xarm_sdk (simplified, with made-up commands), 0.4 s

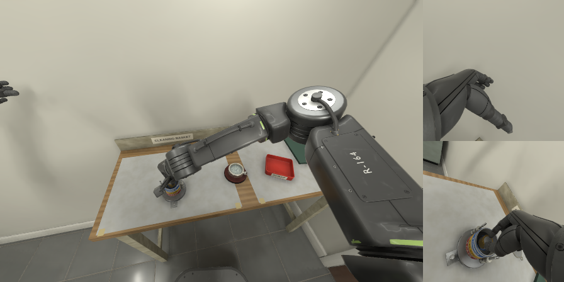R 403 135 77, 0 0 -100, 71 71 0, 4, tips 13 27 104, 14 50 105, 6 38 53, -8 36 48, -19 34 44. L 500 502 366, 79 -58 -22, -58 -81 3, 81, tips 13 10 103, 18 -89 104, 3 -90 105, -11 -90 102, -24 -88 86. Base. Camera 135 0 518, 72 -3 -69, -3 -100 0
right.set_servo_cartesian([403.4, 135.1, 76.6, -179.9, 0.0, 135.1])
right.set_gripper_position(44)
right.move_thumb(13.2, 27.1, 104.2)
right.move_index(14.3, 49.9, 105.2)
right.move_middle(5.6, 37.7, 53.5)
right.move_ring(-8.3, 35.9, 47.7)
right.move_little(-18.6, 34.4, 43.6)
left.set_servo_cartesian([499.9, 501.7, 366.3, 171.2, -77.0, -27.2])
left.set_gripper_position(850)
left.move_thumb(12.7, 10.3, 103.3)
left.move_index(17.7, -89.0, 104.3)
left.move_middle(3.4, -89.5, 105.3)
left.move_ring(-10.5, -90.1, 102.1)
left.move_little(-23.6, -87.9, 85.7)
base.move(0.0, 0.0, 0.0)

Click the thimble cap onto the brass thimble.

right.set_servo_cartesian([403.3, 135.0, 68.9, -179.9, 0.0, 135.1])
right.set_gripper_position(0)
right.move_thumb(15.2, 48.7, 95.2)
right.move_index(17.1, 28.9, 95.0)
right.move_middle(5.5, 37.9, 53.9)
right.move_ring(-8.3, 36.1, 47.6)
right.move_little(-18.3, 34.4, 44.2)
left.set_servo_cartesian([499.8, 501.9, 366.3, 171.1, -77.0, -27.1])
